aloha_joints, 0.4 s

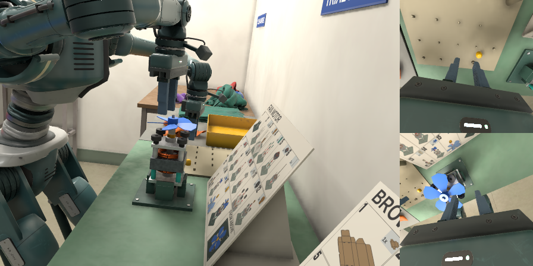R joints 105 34 -89 121 -75 91 -85, 344 -85 253, 1 1 -100, -14 -99 -1, 40. L joints 77 65 -90 124 -100 84 -121, 363 252 99, -1 -1 -100, 0 -100 1, 32. Torso joints 380. Base. Camera 520 -864 421, -12 96 -27, 98 15 11
[1.351, 1.129, -1.565, 2.162, -1.748, 1.462, -2.103, 0.29, 1.834, 0.596, -1.547, 2.109, -1.303, 1.591, -1.482, 0.36, 0.380, 0.000, 0.000, 0.000]

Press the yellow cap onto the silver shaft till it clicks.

[1.302, 0.997, -1.589, 2.145, -1.828, 1.442, -1.981, 0.29, 1.814, 0.933, -1.512, 2.236, -1.305, 1.672, -1.746, 0.36, 0.380, 0.000, 0.000, 0.000]
